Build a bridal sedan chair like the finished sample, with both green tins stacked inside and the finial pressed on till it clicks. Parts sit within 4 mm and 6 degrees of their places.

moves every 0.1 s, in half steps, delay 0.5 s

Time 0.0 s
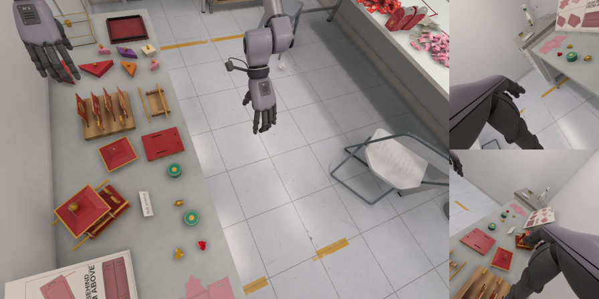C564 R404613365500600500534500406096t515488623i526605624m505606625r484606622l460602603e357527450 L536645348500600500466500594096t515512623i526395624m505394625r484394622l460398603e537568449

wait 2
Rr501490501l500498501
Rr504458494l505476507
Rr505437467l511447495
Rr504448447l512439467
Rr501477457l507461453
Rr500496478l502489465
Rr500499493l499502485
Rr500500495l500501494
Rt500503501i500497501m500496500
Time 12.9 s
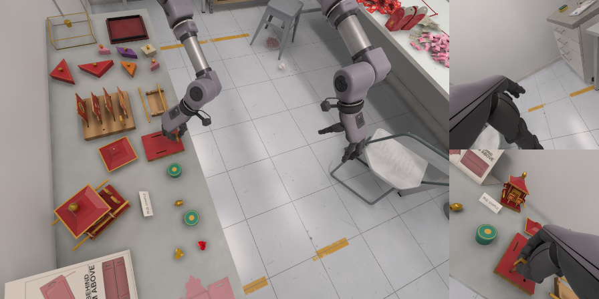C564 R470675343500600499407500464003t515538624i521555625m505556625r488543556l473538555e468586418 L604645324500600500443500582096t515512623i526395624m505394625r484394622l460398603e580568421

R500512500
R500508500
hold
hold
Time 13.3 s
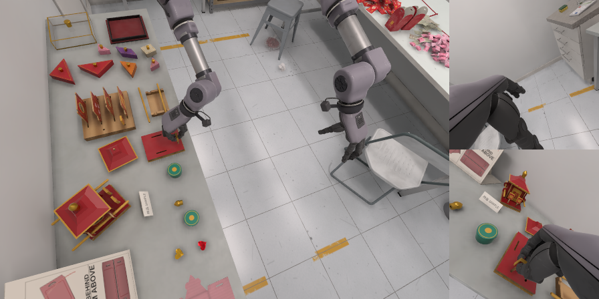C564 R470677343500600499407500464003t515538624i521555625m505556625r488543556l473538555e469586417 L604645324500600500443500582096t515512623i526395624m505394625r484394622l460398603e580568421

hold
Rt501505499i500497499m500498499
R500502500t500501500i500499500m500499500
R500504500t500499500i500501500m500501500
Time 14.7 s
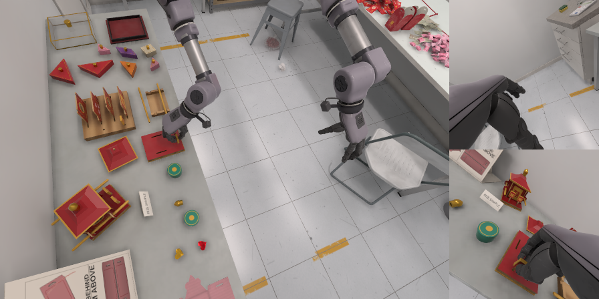C564 R470676343500600499407500464012t515533624i522560625m505560625r488543556l473538555e468586418 L604645324500600500443500582096t515512623i526395624m505394625r484394622l460398603e580568421

R403496531r500500501
R403500531500502500500r500500501
R405502532
R405508532
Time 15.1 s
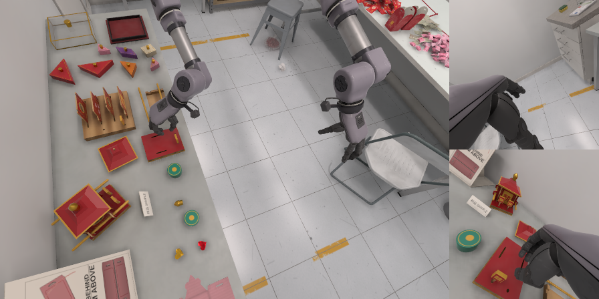C564 R459669346500600499407500464021t515529624i522565625m505565625r489540563l473537559e456583424 L604645324500600500443500582096t515512623i526395624m505394625r484394622l460398603e580568421

R407514530503500501500
R424512524
R447508517500502500500
R472504511
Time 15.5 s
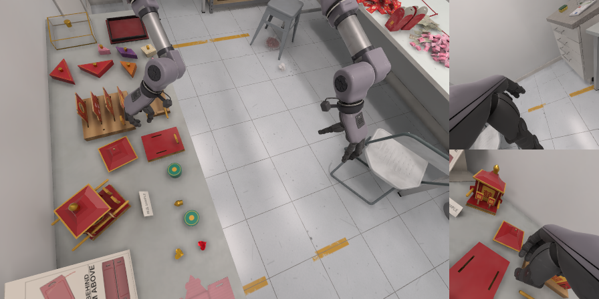C564 R438667353500600499406500465022t515529624i522565625m505565625r489540566l473538559e439575428 L604645324500600500443500582096t515512623i526395624m505394625r484394622l460398603e580568421

R490502503
hold
hold
R500520500t500501500i500498500m500499500
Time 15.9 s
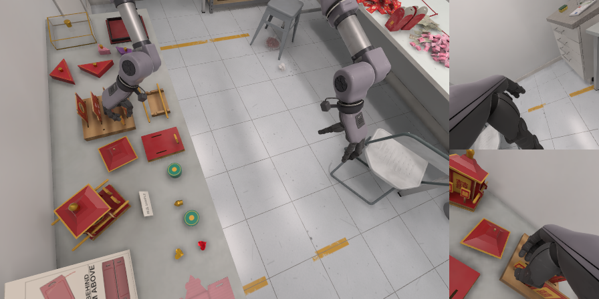C564 R419670360500600500406500465022t515529624i522565625m505565625r489540566l473538559e428567428 L604645324500600500443500582096t515512623i526395624m505394625r484394622l460398603e580568421

R500538500t500504500i500495500m500496500
R503542501
R501534502t500504500i500495500m500496500
R500518500t500504500i500495500m500496500
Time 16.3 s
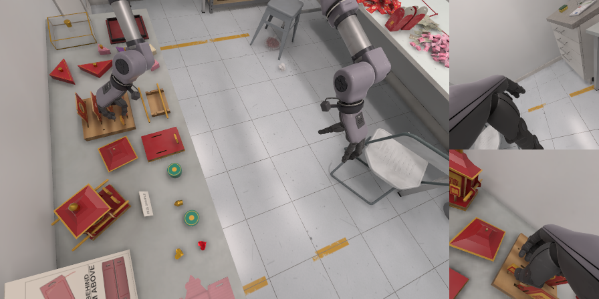C564 R415670361500600500406500466022t515529624i522565625m505565625r489540566l473538559e426566428 L604645324500600500443500582096t515512623i526395624m505394625r484394622l460398603e580568421

R500506500m500496500
Rt500504500m500496500
Rt500501500m500500501
Rt500505498i500496499m500498499r500500499l500500499
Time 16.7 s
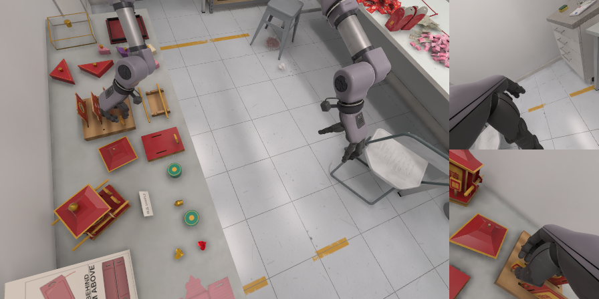C564 R415676361500600500406500466016t515531624i522561625m505562625r489540566l473538559e431570426 L604645324500600500443500582096t515512623i526395624m505394625r484394622l460398603e580568421

R500496500t501509497i500494498m500496498r500500497l500500497
R502476499t501511497i499493498m500495498
R510458497r500500497
R544458492501500502500t501509497r500500497l500500498
